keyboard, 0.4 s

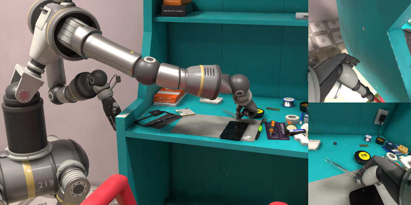R 300 638 1604, -29 89 35, 88 10 46, 0, tips 15 33 105, 14 43 105, 5 37 56, -8 35 50, -18 34 45. L -157 681 1697, 25 41 -88, -31 -83 -47, 81, tips 13 10 103, 18 -89 104, 3 -89 105, -11 -90 102, -24 -88 86. Camera 1407, -1 34 94, 100 3 0

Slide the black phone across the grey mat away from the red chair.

R> a1 r2 i1 q3 l2 index -1 1 0 middle 0 0 1 ring 0 -1 1
